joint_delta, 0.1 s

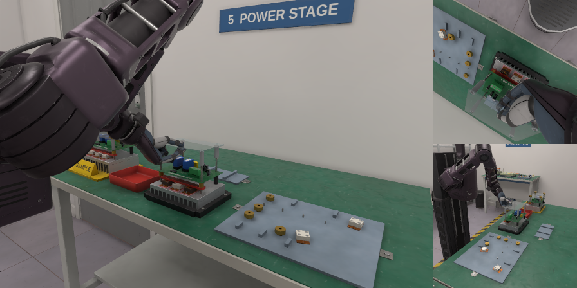R joints 129 -4 -129 133 63 -80 -27, 442 -21 148, 97 -24 0, 0 0 -100, 0, tips 13 34 104, 21 44 105, 5 44 105, -8 35 48, -18 35 43. Torso joints 565. Base. Camera -59 -476 324, 80 55 -24, 57 -82 2

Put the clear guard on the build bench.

R504512513502508492485500t502518492i497491496m500491495r500500500l501499501 B500500500
